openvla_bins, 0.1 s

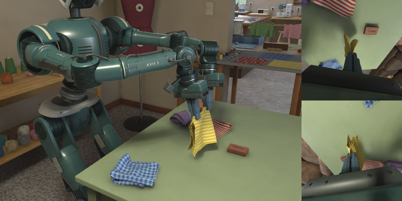R 152 51 978, 24 92 31, -74 -3 67, 4. L 205 23 1053, -1 100 4, 75 3 -66, 3. Base. Camera 1362, -2 -94 -35

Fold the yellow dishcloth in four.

128 128 128 126 122 125 13 128 128 128 127 122 125 3 128 128 128
